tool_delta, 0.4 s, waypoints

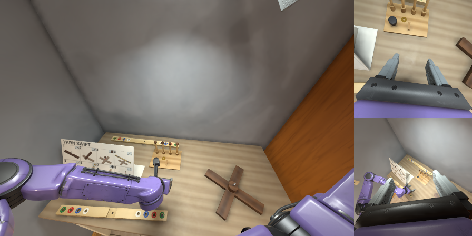R 171 -42 278, -61 62 50, 72 15 68, 94. L -68 602 258, 9 84 54, 99 0 -16, 66. Base. Camera 1565, 0 63 78, 100 0 0

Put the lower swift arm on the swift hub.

R500500500 L500500500 B498500521
